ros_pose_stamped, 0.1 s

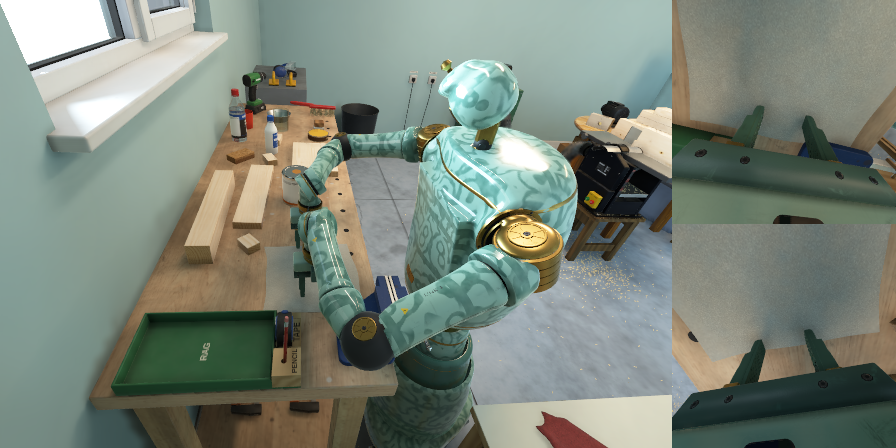R 434 -145 27, 0 0 -100, 100 8 0, 56. L 422 48 26, 0 0 -100, -100 -6 0, 55. Base. Camera 466 645 684, -11 -80 -59, -99 9 7
right_pose: {position: {x: 0.4341, y: -0.1451, z: 0.0270}, orientation: {x: 0.680, y: 0.733, z: 0.000, w: 0.001}}
right_gripper: {position: 0.0558}
left_pose: {position: {x: 0.4219, y: 0.0484, z: 0.0263}, orientation: {x: 0.728, y: -0.686, z: -0.001, w: 0.001}}
left_gripper: {position: 0.0545}
base: {forward: 0.0000, left: 0.0000, turn_left: 0.000}

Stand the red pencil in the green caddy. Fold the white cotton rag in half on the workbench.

right_pose: {position: {x: 0.4343, y: -0.1444, z: 0.0199}, orientation: {x: 0.680, y: 0.733, z: 0.001, w: 0.002}}
left_pose: {position: {x: 0.4216, y: 0.0479, z: 0.0203}, orientation: {x: 0.728, y: -0.686, z: 0.000, w: 0.001}}
